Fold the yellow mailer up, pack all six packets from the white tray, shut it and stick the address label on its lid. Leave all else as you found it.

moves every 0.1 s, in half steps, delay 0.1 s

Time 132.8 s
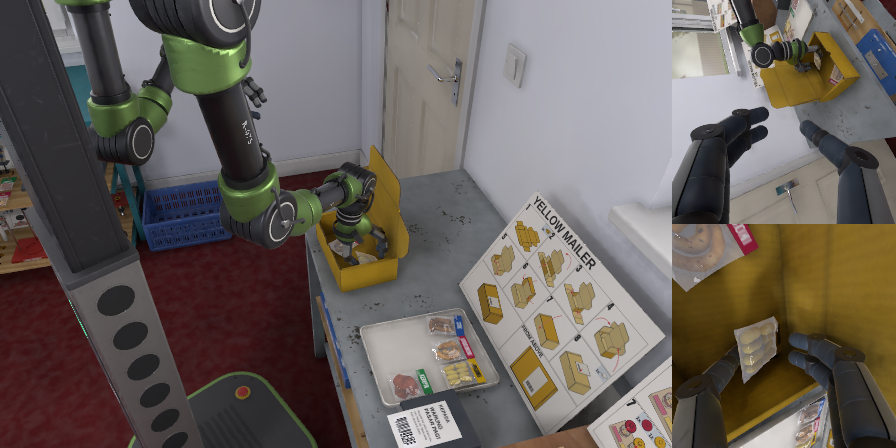C539 R517726504547587515582450527051t500445648i512514646m488512646e463637431 L445652557580542457471590533034t500526645i512475647m488475647e385637495

Rt500494500
Rt500494500
Rt500494500
Rt500494499
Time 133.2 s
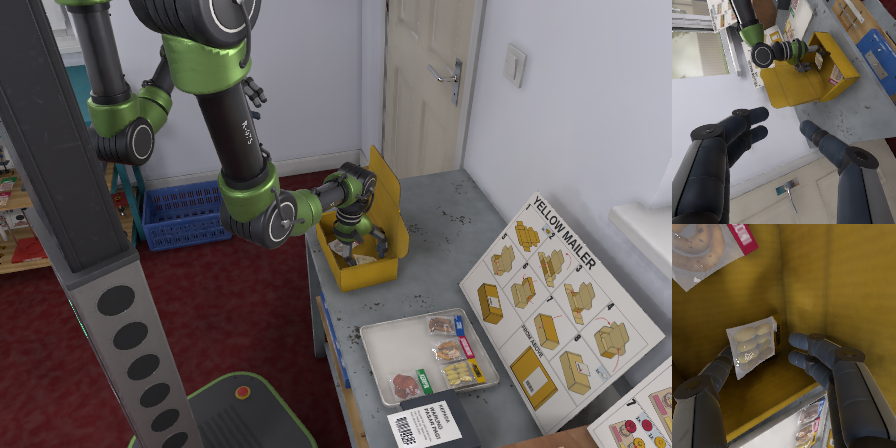C539 R517726504547587515582450527059t500437648i512514646m488512646e463637431 L445652557580542457471590533034t500526645i512475647m488475647e385637495

Rt500494499
Rt500494499
R499500498t500495499
R492504497498500507500t500495499
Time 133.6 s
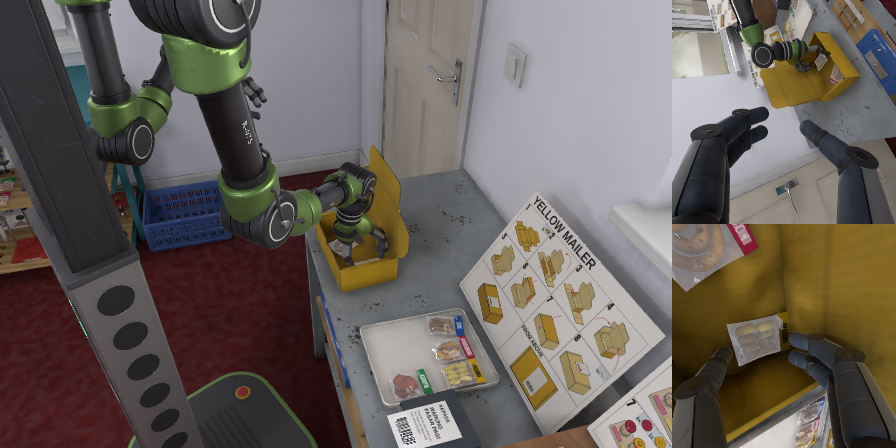C539 R517726504547587515582450527066t500430647i512514646m488512646e463637431 L445652557580542457471590533034t500526645i512475647m488475647e385637495

R486510496496500511500t500495499
R483510493496500517500
R483504493496500517500
R488478495
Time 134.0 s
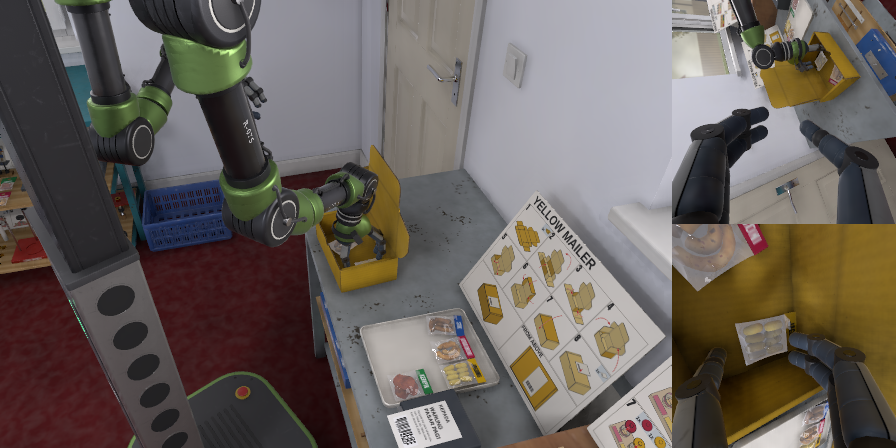C539 R515728503541590514586456528071t500425646i512514646m488512646e464636433 L445652557580542457471590533034t500526645i512475647m488475647e385637495

R492446497498500507500
R502404499498500504500
R507382499498500504500
R508404501
